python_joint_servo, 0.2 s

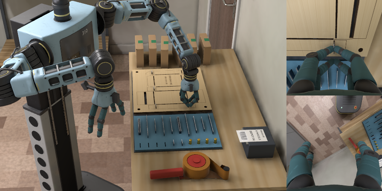R joints 118 60 -102 109 -73 98 138, 438 -254 1168, 0 0 -100, 0 100 0, 112, tips 19 -66 131, 19 66 131, -19 66 131, -19 -66 131. L joints 76 68 -108 95 -99 59 64, 432 377 849, 0 0 -100, 83 56 0, 0, tips 19 5 130, 19 -7 131, -19 -5 130, -19 5 130. Torso joints 782. Base. Camera 1151 -1137 2056, -44 69 -57, 85 53 -2
right.servo_j([2.058, 1.051, -1.772, 1.895, -1.273, 1.707, 2.410])
right.gripper.move(0.112)
right.move_thumb(0.019, -0.066, 0.131)
right.move_index(0.019, 0.066, 0.131)
right.move_middle(-0.019, 0.066, 0.131)
right.move_ring(-0.019, -0.066, 0.131)
left.servo_j([1.322, 1.191, -1.890, 1.651, -1.729, 1.030, 1.118])
left.gripper.move(0.000)
left.move_thumb(0.019, 0.005, 0.130)
left.move_index(0.019, -0.007, 0.131)
left.move_middle(-0.019, -0.005, 0.130)
left.move_ring(-0.019, 0.005, 0.130)
torso.move(0.782)
base.move(0.000, 0.000, 0.000)

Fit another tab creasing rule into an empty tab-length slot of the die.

right.servo_j([2.057, 1.052, -1.773, 1.896, -1.273, 1.706, 2.410])
left.servo_j([1.351, 1.183, -1.928, 1.652, -1.721, 1.019, 1.125])
left.move_thumb(0.019, -0.010, 0.122)
left.move_index(0.017, 0.019, 0.115)
left.move_middle(-0.019, 0.016, 0.116)
left.move_ring(-0.019, -0.017, 0.117)
